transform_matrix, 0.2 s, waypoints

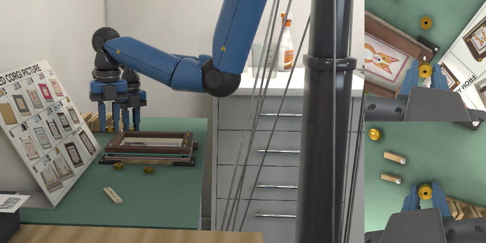R 455 -213 21, -1 0 -100, 87 50 -1, 24. L 462 80 100, 0 1 -100, 94 35 0, 25. Base. Camera 176 1348 418, 7 -97 -23, -100 -7 0
right matrix: -0.496 0.868 -0.008 0.455 0.868 0.496 0.002 -0.213 0.006 -0.006 -1.000 0.021; gripper: 0.024
left matrix: -0.349 0.937 -0.004 0.462 0.937 0.349 0.008 0.080 0.009 -0.001 -1.000 0.100; gripper: 0.025
base: 0.000 0.000 0.000

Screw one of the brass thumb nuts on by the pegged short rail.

right matrix: -0.643 0.766 -0.007 0.413 0.766 0.643 0.000 -0.185 0.005 -0.005 -1.000 0.061; gripper: 0.013
left matrix: -0.335 0.942 -0.003 0.461 0.942 0.335 0.007 0.080 0.007 -0.001 -1.000 0.100; gripper: 0.013
